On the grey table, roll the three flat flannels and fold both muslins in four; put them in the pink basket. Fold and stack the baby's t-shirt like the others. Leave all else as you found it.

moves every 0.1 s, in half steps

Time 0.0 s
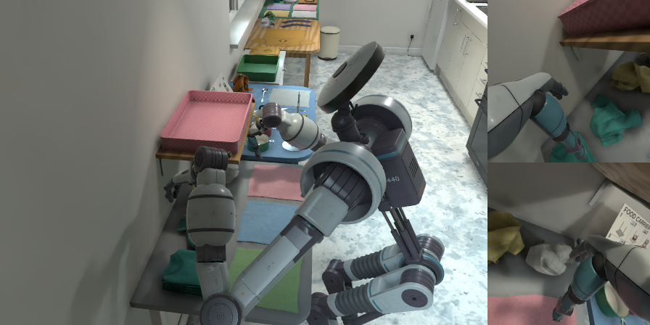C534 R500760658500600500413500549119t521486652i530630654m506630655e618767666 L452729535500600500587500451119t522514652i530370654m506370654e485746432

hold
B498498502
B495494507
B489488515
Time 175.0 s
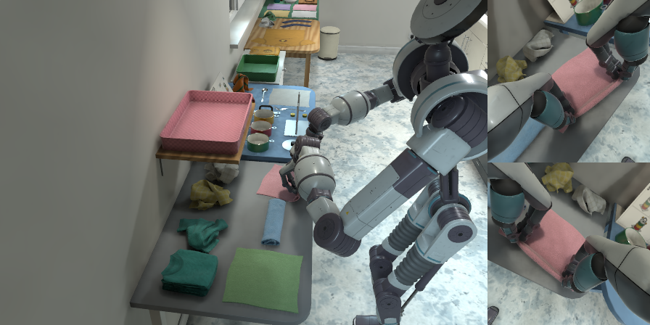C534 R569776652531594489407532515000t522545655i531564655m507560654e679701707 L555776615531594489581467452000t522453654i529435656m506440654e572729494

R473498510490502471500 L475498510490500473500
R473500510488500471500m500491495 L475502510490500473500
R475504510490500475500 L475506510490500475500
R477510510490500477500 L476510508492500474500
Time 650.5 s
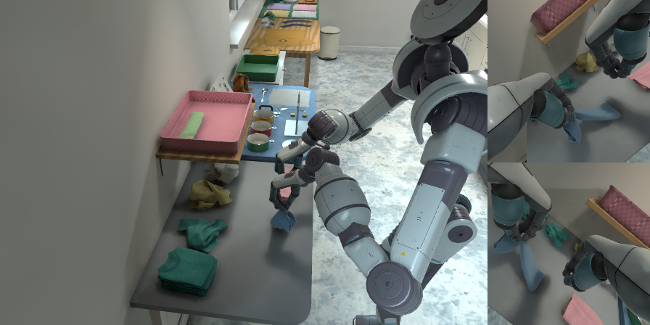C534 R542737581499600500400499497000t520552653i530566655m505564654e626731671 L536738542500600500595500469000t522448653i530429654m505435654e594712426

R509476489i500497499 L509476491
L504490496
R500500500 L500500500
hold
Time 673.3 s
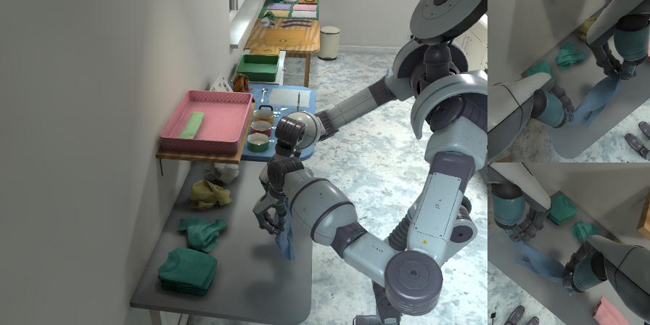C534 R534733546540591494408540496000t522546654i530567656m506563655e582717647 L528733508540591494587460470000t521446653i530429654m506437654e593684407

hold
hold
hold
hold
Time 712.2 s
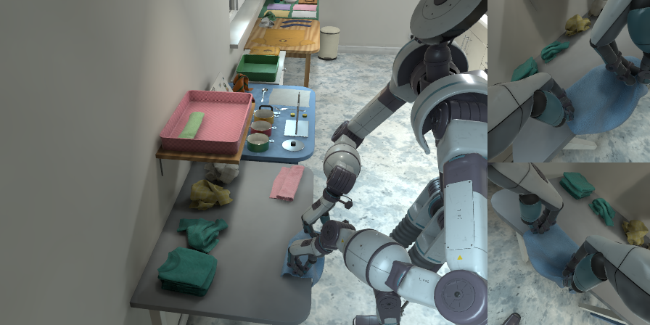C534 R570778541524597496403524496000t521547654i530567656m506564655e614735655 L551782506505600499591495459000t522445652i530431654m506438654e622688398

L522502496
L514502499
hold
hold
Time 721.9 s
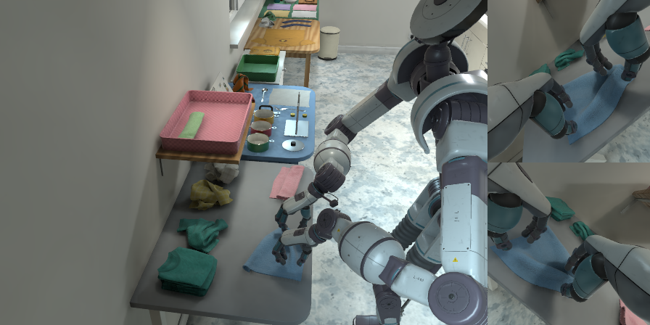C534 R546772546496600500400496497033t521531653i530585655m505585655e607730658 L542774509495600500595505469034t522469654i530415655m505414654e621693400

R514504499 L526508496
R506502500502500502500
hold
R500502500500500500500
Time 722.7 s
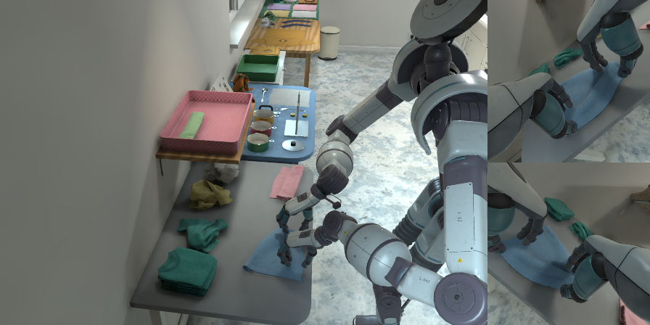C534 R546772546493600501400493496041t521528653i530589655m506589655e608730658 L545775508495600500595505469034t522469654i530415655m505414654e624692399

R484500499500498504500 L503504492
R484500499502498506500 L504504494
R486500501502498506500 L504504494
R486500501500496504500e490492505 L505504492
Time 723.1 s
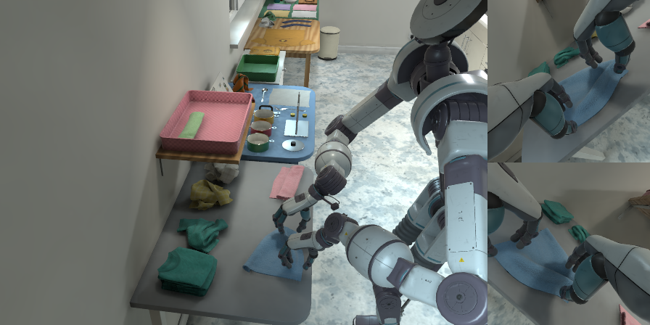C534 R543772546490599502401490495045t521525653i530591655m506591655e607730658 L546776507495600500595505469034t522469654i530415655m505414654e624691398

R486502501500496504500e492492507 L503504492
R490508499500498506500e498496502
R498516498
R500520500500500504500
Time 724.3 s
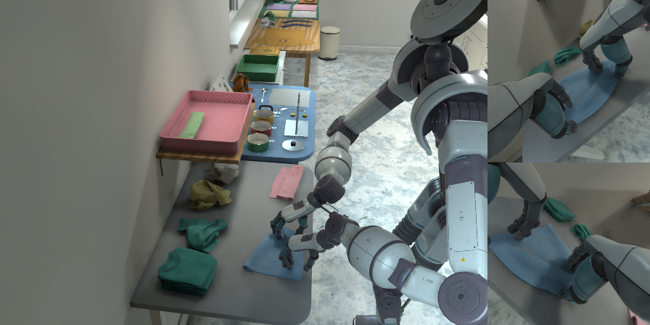C534 R541781546486599502401486493045t521525653i530591655m506591655e609731658 L547776506495600500595505469034t522469654i530415655m505414654e625690398

hold
hold
R502502500i500501500
R504502500500500498500t501495501i500505500m500504500
R506500500t501490501i500508500m500507500e494498502
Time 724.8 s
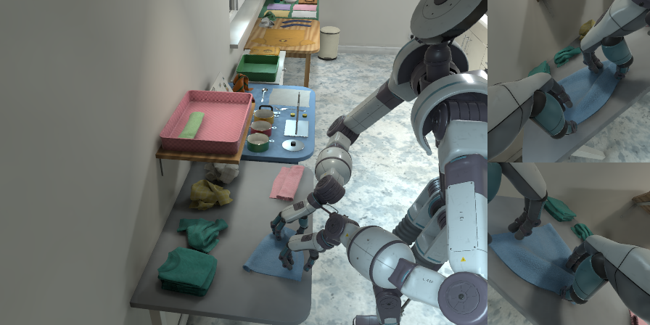C534 R541781546487599502401487493050t521524653i530594655m506594655e610731658 L547776506495600500595505469034t522469654i530415655m505414654e625690398

R506500502500500498500t501485500i500510500m500510500
R506502502500500498500t501483499i500509500m500510500 L500500500
R506502502500500496500t501485499
R506502500t500489499
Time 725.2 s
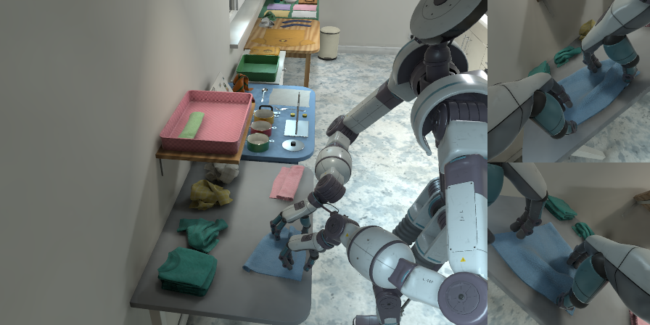C534 R543781546489599502401489493077t522506653i530604655m506605655e609731659 L547776506495600500595505469034t522469654i530415655m505414654e625690398

R506502500
R506500500t500499500
R506500500500500498500t500508501i500498500m500498500
R504500500t500513501i500496500m500497500
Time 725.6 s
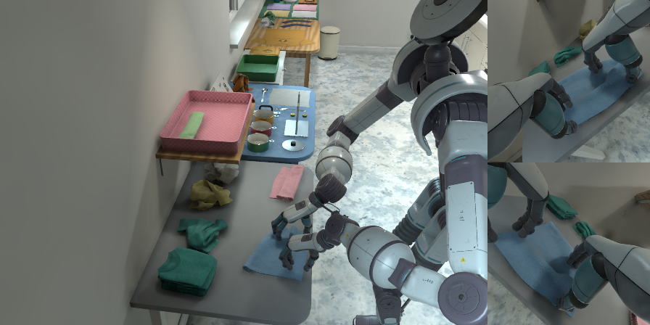C534 R544781546490599502401490493075t522508653i530603655m506604655e609731659 L547776506495600500595505469034t522469654i530415655m505414654e625690398

R502498500t500512500
R500492500t500508500i500496499m500497499
R500486500m500496500
R500480500i500497500m500496500
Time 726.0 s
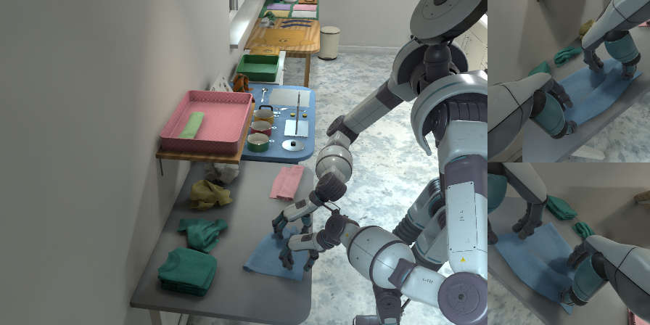C534 R544779546490599502401490493061t522518653i530598654m506600654e609731659 L547776506495600500595505469034t522469654i530415655m505414654e625690398

R500478500t499494500i500505500m500503500
R500476500t500493500i500507500m500506500
R500478500t500494500e490492503
R500486500
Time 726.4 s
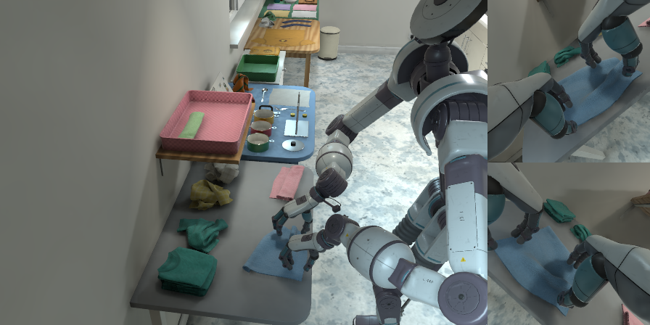C534 R544774546490599502401490493073t522511653i530605654m506605654e608730659 L547776506495600500595505469034t522469654i530415655m505414654e625690398

R500494500
hold
hold
R502500500t500503500i500498500m500498500 Li500501500m500501500
R504500500t500507500i500494500m500495500
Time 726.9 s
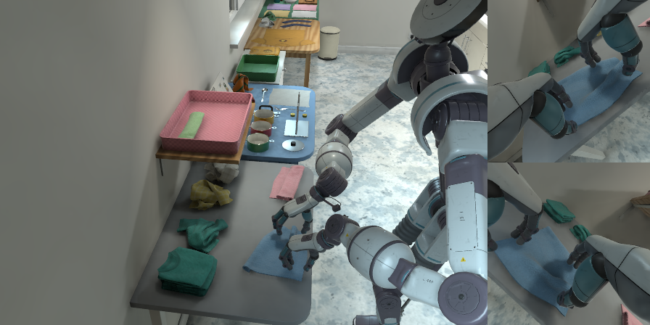C534 R544774546490599502401490493072t522512653i530605654m506604654e607729659 L547776506495600500595505469034t522469654i530415655m505415654e625690398

R508502499500502500500t500510500i500491500m500492500 L502500502
R508502501t500511500i500490500m500490500
R508502499t500510500i500489500m500489500 Lt500499500
R506500500500500498500t500509500i500489500m500489500
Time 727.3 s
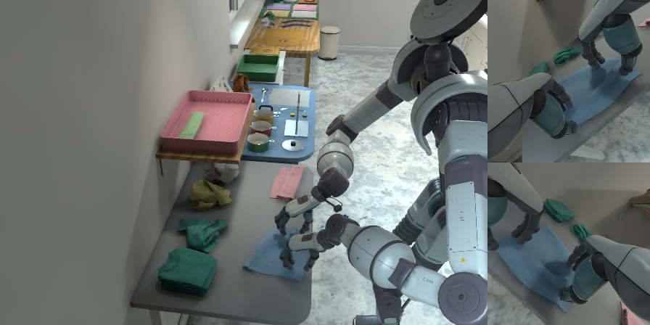C534 R546774546490599502401490494048t522524653i530592654m506593654e609730659 L547776506495600500595505469033t522469654i530416655m505415654e625690398

R506502500t500499500i500499500m500499500 L500502500
R506502502t500503499i500498499m500499499 L500502502
R506502502500502500500t500501500i500498500m500497500
R508500501t500504500
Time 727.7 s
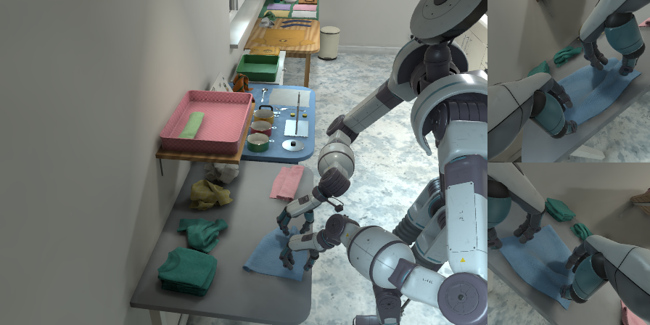C534 R547775546491600502401491494039t522528653i530587654m506588654e609730659 L547776507495600500595505469032t522468654i530416655m505415654e625691398

R508500499t500499500i500501500m500501500 L502500500
R506502500500500498500t500504500i500499500m500499500
R506502500t500501500
R506502502i500501500m501500500 L500500502
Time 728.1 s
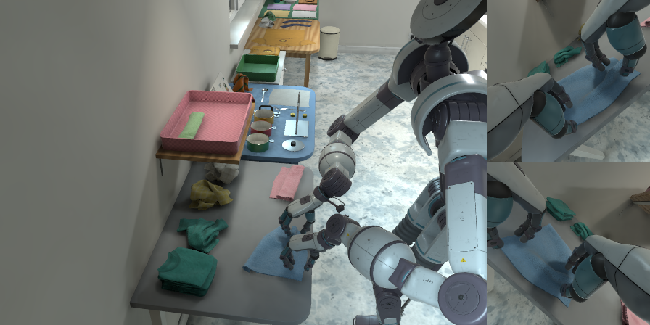C534 R549775546491600502401492495035t522531653i530586654m506586654e610731659 L547776507495600500595505469032t522468654i530416655m505415654e625691398

R508502501t500504500i500498500m500498500
R508502501500502500500t499500500i499500500m500499500
R508502499t500503500i500498500
R506502500t500499500 L502500500
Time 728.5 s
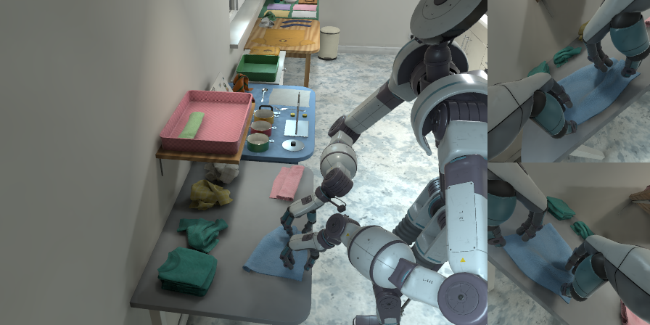C534 R550775546492600502400492496032t522532653i530585654m506585654e611732659 L547776507495600500595505469032t522468654i530416655m505415654e625691398

R506500500500500498500t500499500 L502500502
R506500502
R506500502
R508502499
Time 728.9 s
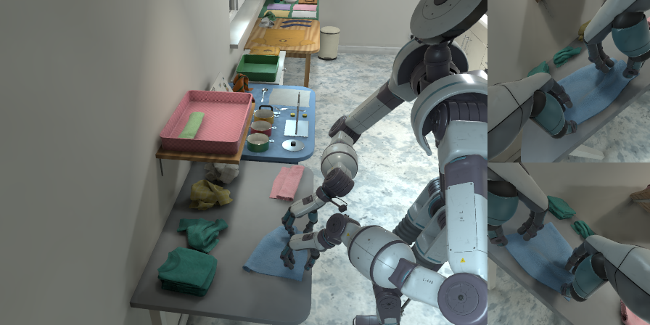C534 R552775546492600502400492496033t521531653i530584654m506585654e612732659 L548776507495600500595505469032t522468654i530416655m505415654e625691398

R508502499500502500500e500498502 L500502500
R506502500e498498502
R504500502 L502500502
R506504500500500498500 L502502502
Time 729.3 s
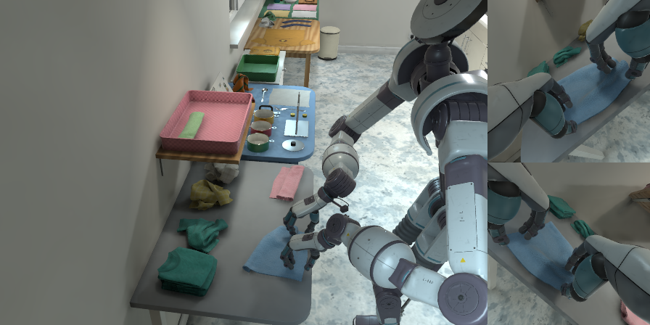C534 R553776546492600502400492496033t521531653i530584654m506585654e612732659 L548777507495600500595505469032t522468654i530416655m505415654e625691398

R504506500 L500506502
R502512500 L500512500
R500514500 L500514500
R500516500 L500514500
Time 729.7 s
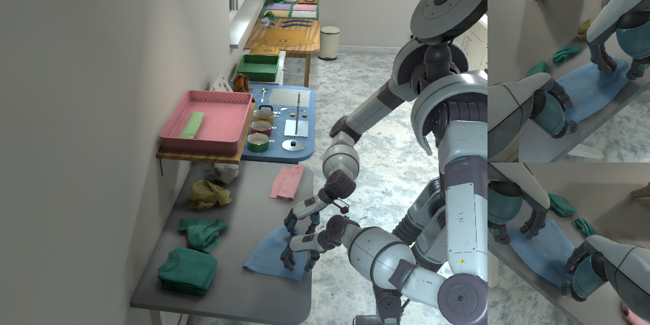C534 R554778546493600502400493496033t521531653i530584654m506585654e613732659 L548779507495600500595505469032t522468654i530416655m505415654e626693399

R500514500 L500514500
R500516502 L500516500e496502502
R500516502 L500516500e496502502
R500516500 L500514500e500506502
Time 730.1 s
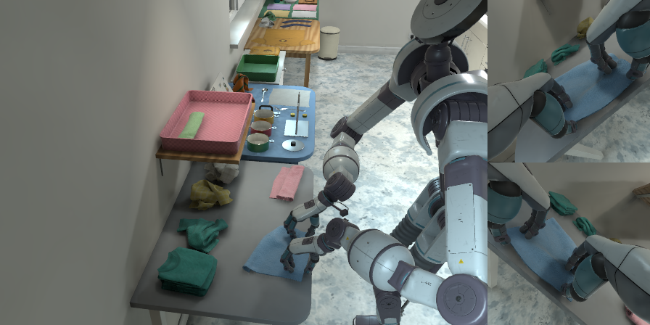C534 R553781547493600502400493496033t521531653i530584654m506585654e614732659 L548782507495600500595505469032t522468654i530416655m505415654e625693400

L502510500
hold
Lt500501500
hold
Rt500501500m500499500 Lt500499500i500503500m500502500
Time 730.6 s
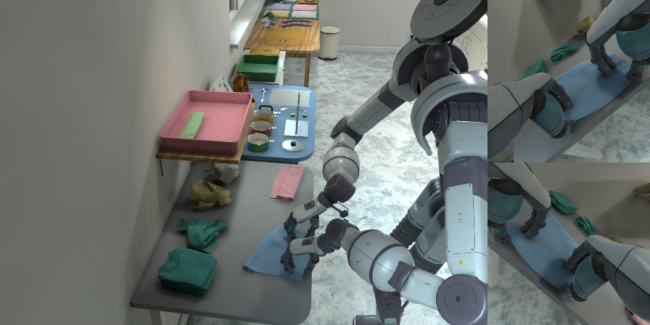C534 R554782546493600502400493496032t521532653i530584654m506585654e614733659 L548782507495600500595505469032t521468653i530416655m505415654e625694400

Rt500504500i500496500m500495500 Lt500496500i500506500m500505500
Li500506500
Rt500504500i500496500m500495500 Lt500495500i500507500m500505500
Rt500504500i500496500m500495500 Lt500495500i500507500m500505500
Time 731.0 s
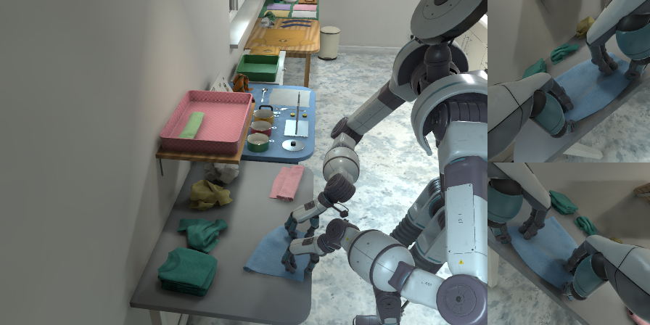C534 R554782546493600502400493496024t521535653i530580654m506580654e614733659 L548782507495600500595505469025t521466653i530422655m505421654e625694400

R498502500i500496500m500495500 Lt500494500i500507499m500505500
Rt500504500i500496500m500495500 Lt500493500i500508499m500505500
Rt500504500i500496500m500495500 Lt501493500i500507500m500505500
Rt500504500i500496500m500495500 Lt501492499i500505500m500505500
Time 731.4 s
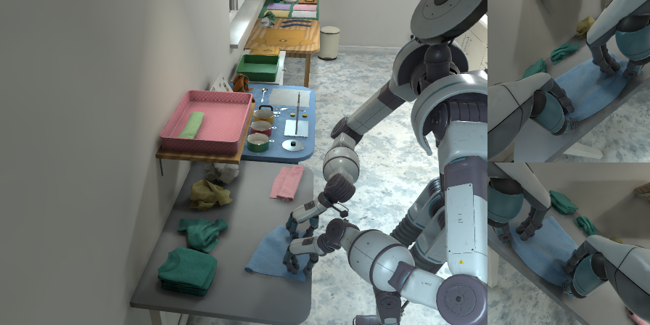C534 R554782546493600502400493496014t521539653i530575654m506573654e614733659 L548782507495600500595505469014t521463654i530430655m505427655e625694400

Rt500504500i500496500m500495500 Lt501491499i500506500m500505500
Rt500504500i500496500m500495500 Lt500492499i500507499m500505500
Rt500504500i500496500m500495500 Lt500494500i500507499m500505500
Rt500504500i500495500m500495500 Lt500494500i500504499m500506500
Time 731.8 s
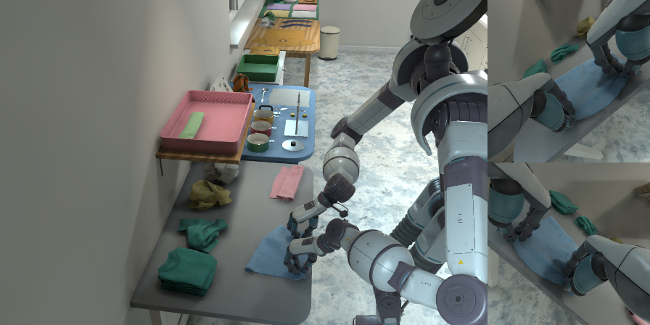C534 R554782546493600502400493496004t521544653i530570655m506567655e614733659 L548782508495600500595505469001t521456654i530435655m505433655e625694400

Rt500505500i500495500m500494500 Lt500492499i500502499m500506500
Rt500505500i500495500m500494500 Lt500494498i499505498m500501499
Rt500506499i500494499 Lt500490497i499508497m501502498
Rt500502499i500493499m500497499 Lt501487496i499510497m501503498
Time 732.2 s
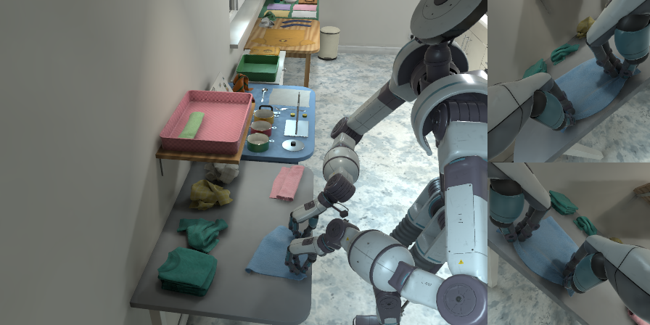C534 R554782546493600502400493496000t521546654i530567655m506562656e614733659 L548782508495600500595505469000t521455654i530436655m506436654e626694400

Rt500507498i499495498m500497498
Rt501511497i499494497m500496497
Rt501512497i499494497m500496498
Rt501512497i500496498
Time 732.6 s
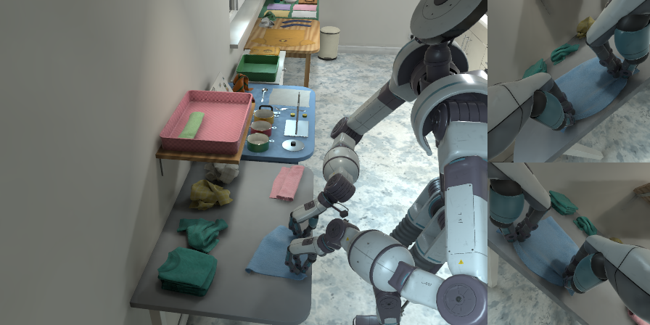C534 R554782546493600502400493496000t521546654i529560654m505561655e614733659 L548782508495600501595505469000t521454654i530437655m506437654e626694400

Rt501512497
hold
hold
Rt501512496i500498499
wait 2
R496494500 L498498500
R494486500500500498500 L496490500
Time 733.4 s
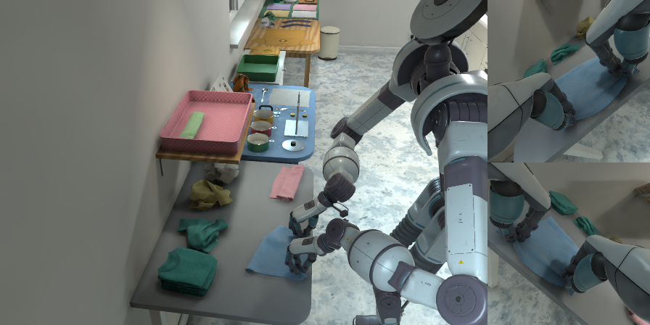C534 R553781546493600502400493496000t520547654i530559653m505561655e614733659 L548781508495600500595505469000t521454654i530437655m506437654e625694400

R492480501 L494482500
R492478503498500498500t502512497 L494478502
R492474503500500496500e484488501 L494474502500502498500
R490470503500500496500e480488499 L490470503
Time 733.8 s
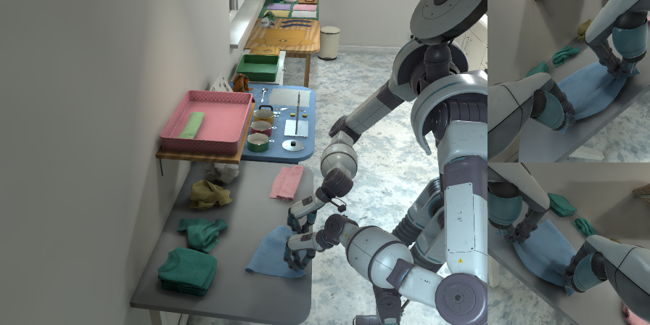C534 R552776547495600501400495496000t520547654i530559653m505561655e612732659 L547777508495600500595505469000t521454654i530437655m506437654e624692399

R486466501500500496500e478488498 L486466503500500496500
R488470501e482492497 L486468503
R484466501500500496500e482490497 L486466501500500496500
R486466501500500496500e482490497 L486466501500500496500
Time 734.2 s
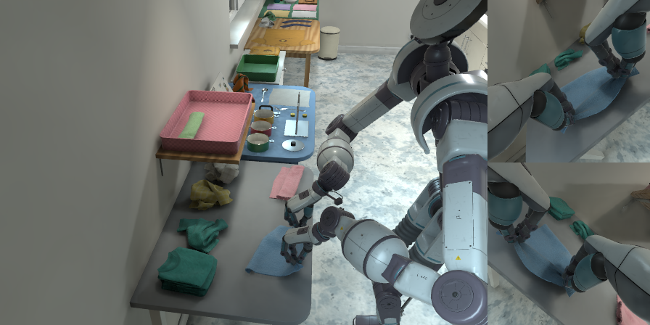C534 R549769547498600501400498496000t520547654i530559653m505561655e608730659 L544770508498600500595502469000t521454654i530437655m506437654e621690398

R488466501500500496500e482490497 L486466501500500496500
R490470501500500496500e482492497 L488470503500500496500
R492480501 L492480503
hold
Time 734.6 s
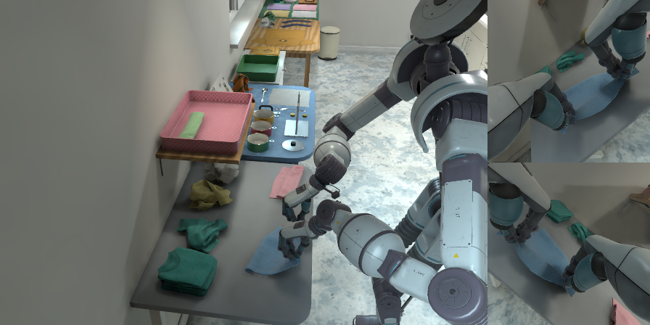C534 R547764547500600500400500496000t520547654i530559653m505561655e605728659 L542765509500600500595500469000t521454654i530437655m506437654e618688398

hold
hold
R491482493 L491484493500500498500
R481466485500500498500 L483466485
R475454482 L475454482500500498500
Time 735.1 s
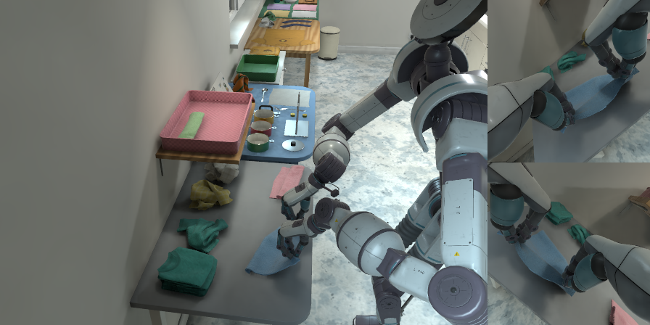C534 R545760546500600500400500496000t520547654i530559653m505561655e602727657 L540761507500600500595500469000t521454654i530437655m506437654e617685397

R477458482500500496500 L477456482
R477456482e464488476 L477456484500500498500
R477456484e464484476 L477456482
R477456484500500498500e466486476 L477456484500500496500
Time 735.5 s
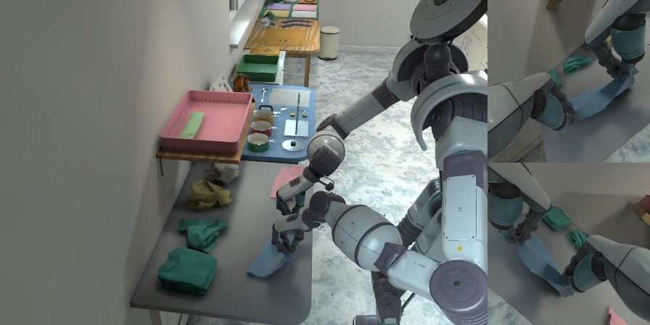C534 R541752542502600500400502496000t520547654i530559653m505561655e596725652 L535752504501600500595499469000t521454654i530437655m506437654e615679395

R479456481e468486474 L477456482
R479456479500502498500e468488472 L479456481
R480456477500500498500e468486470 L481456479500500498500
R484456475500500498500m501497498e468488468 L484456475
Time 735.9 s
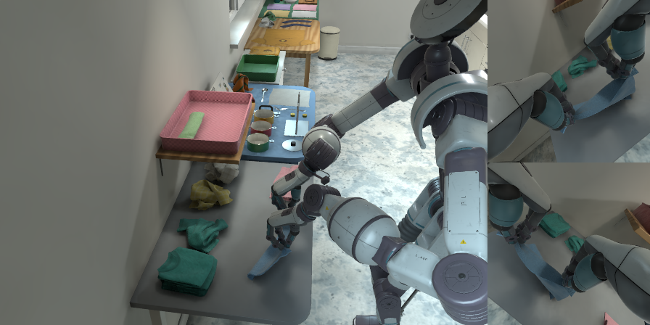C534 R536743538503600500400503497000t520547654i530559653m505561655e589723646 L531743500503600500595497469000t521454654i530437655m506437654e613672393

R488456473 L488456471
R492456470 L490454469500500498500
R494456466500500498500 L494454468
R494454466e465482458 L494456466
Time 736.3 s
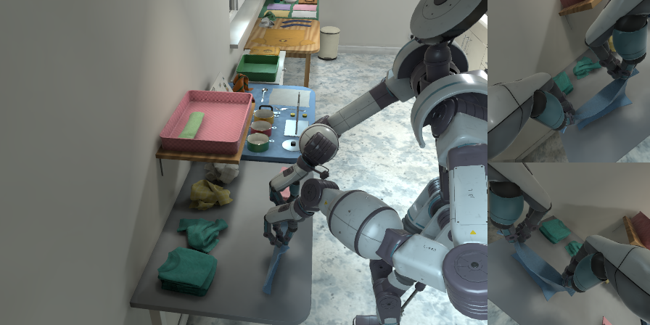C534 R534734532504600500400504497000t520547654i530559653m506561655e583720639 L529734494504600499595496469000t521454654i530437655m506437654e615661390

R494456466e456466469 L494456466
R494456466e446452478 L494456466500500498500
R494458470500500498500e447446482 L494458470
R497474480e465464488 L495474480
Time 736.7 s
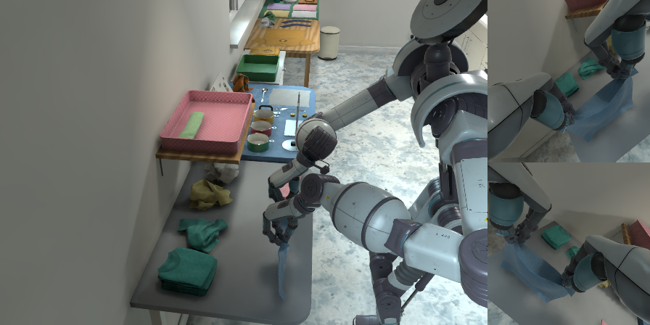C534 R533725526505600500400505497000t520547654i530559653m506561655e573712633 L528725487505600499595495469000t521454654i530437655m506437654e617649387

hold
R500500500
hold
R500498500
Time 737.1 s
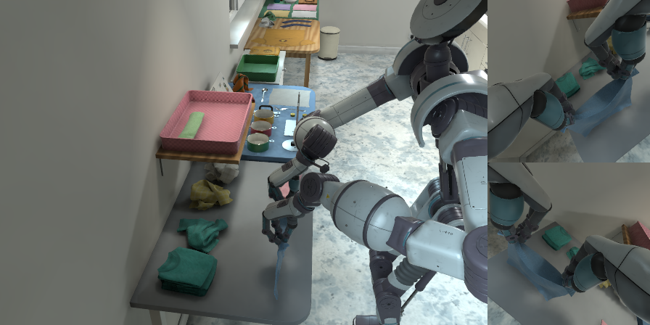C534 R533723525505600500400505497000t520547654i530559653m506561655e571710633 L528724486505600499595495469000t521454654i530437655m506437654e618648387

hold
hold
hold
hold
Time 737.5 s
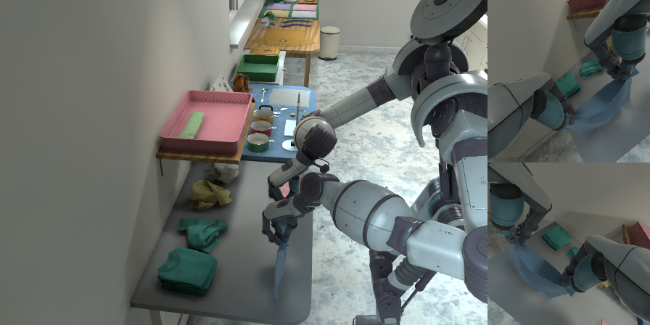C534 R533723525505600500400505497000t520547654i530559653m506561655e571710632 L528724486505600499595495469000t521454654i530437655m506437654e618648387

hold
hold
hold
hold
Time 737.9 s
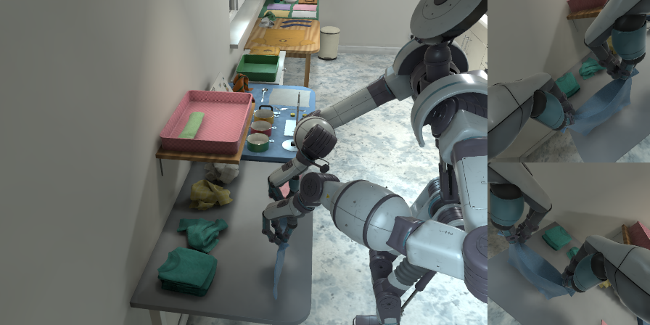C534 R533723525505600500400505497000t520547654i530559653m506561655e571710632 L528724486505600499595495469000t521454654i530437655m506437654e618648387

hold
hold
hold
hold
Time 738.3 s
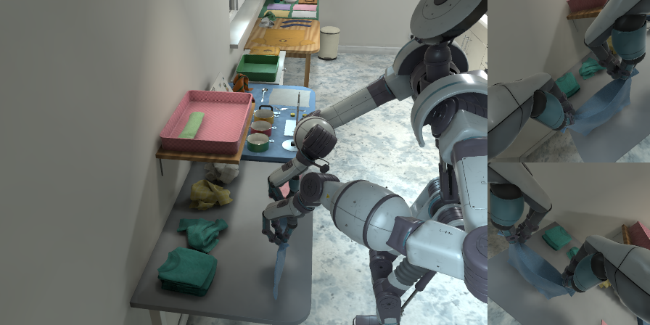C534 R533723525505600500400505497000t520547654i530559653m506561655e571710632 L528724486505600499595495469000t521454654i530437655m506437654e618648387

hold
hold
R506508502e499494508 L506508498
R512516501500500502500e497490514 L512516495
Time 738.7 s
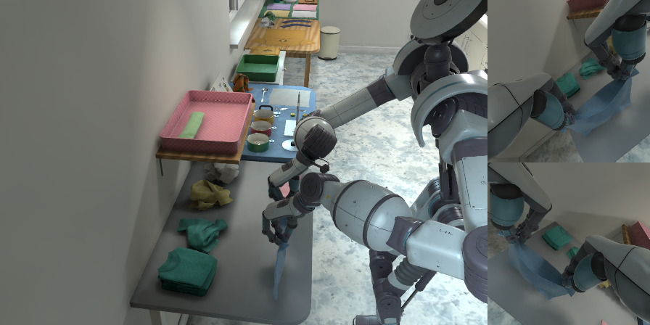C534 R533724525505600500400505497000t520547654i530559653m506561655e571710633 L528725486505600499595495469000t521454654i530437655m506437654e618647387

R514522503e495488518 L516522493500500502500
R516522503500500502500e497492516 L516522495
R516520503e501498512 L516520495500500502500
R512520501500500502500e507504508 L512520495500500502500
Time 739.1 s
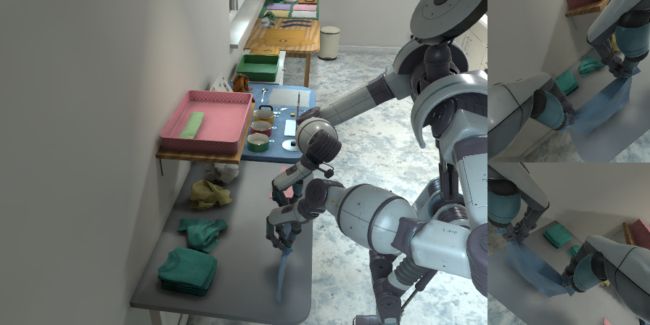C534 R537728525504600500400504497000t520547654i530559653m506561655e571708636 L531729485504600499595496469000t521454654i530437655m506437654e620644386

R498526502500500502500e509506507 L498524496500500504500
R482528503500500504500 L482528499500500504500
R470530506500500504500 L472532504500500504500
R468532506500500504500 L468532504500500504500
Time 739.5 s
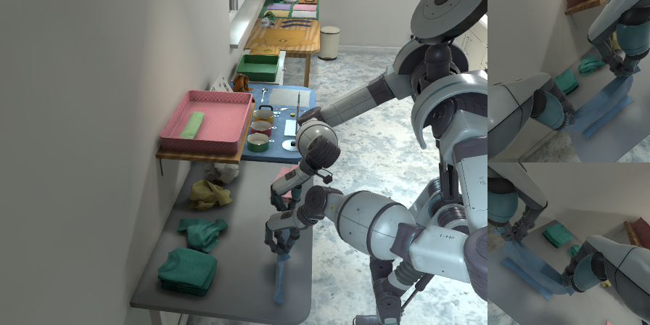C534 R534734526501600500400501497000t520547654i530559653m506561655e572709638 L529734485501600499595498469000t521454654i530437655m506437654e619649387

R464538506500500504500 L464538504500500504500
R460546507 L460546505
R458552507500500502500e507504512 L458552505500500502500
R456552507e505502510 L456552505
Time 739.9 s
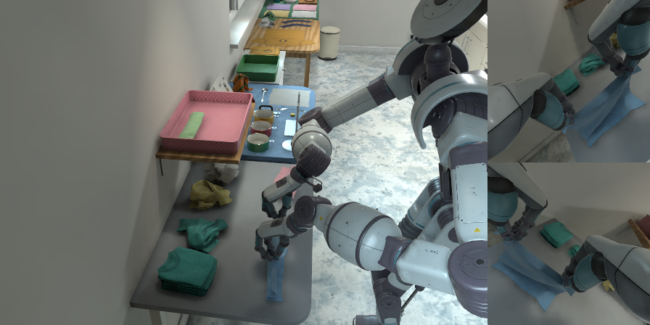C534 R526743527500600501400500497000t520547654i530559653m506561655e574710640 L521743486500600500595500469000t521454654i530437655m506437654e616662390

R454550507e507504508 L454550505500500502500
R454552507500500502500e508506505 L456550507500500504500
R456554507e508506503 L456550507
R456552507e506506504 L456552505
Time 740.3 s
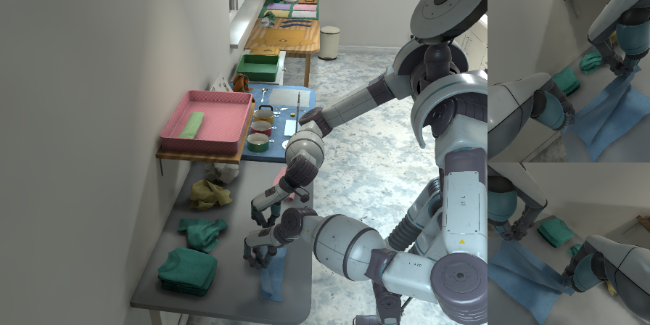C534 R517753528499600501400499497000t520547654i530559653m506561655e575711640 L511754487499600500595501469000t521454654i530437655m506437654e612674394

R456552507498500502500e506508502 L456552505
R454552507498500504500e506508500 L458554505500500502500
R454552507e504508498 L456550505
R454550507e504506494 L456550505500500504500
